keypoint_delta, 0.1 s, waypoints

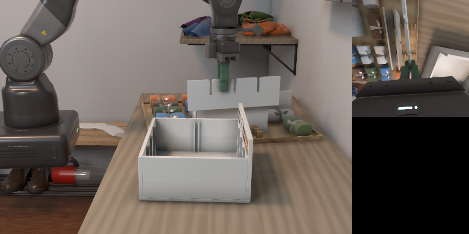R 122 268 1205, 0 100 0, 22 0 -98, 4. Base. Camera 419, 0 28 96, 100 0 0

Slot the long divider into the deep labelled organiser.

R493491481500499495501499505 B500501500
